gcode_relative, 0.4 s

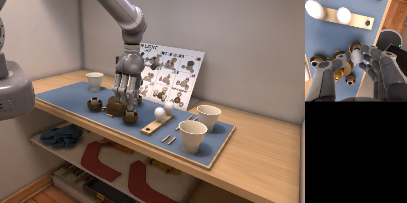R 510 45 120, 0 0 -100, -88 -48 0, 37, tips 0 -28 176, 30 19 177, 0 32 179, -30 21 177. Base. Camera 77 -646 440, 57 73 -38, 80 -60 6

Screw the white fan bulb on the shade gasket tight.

G91 G1 X1.0 Y-0.1 Z0.5 A0.1 B0.0 C-19.5 S21.8
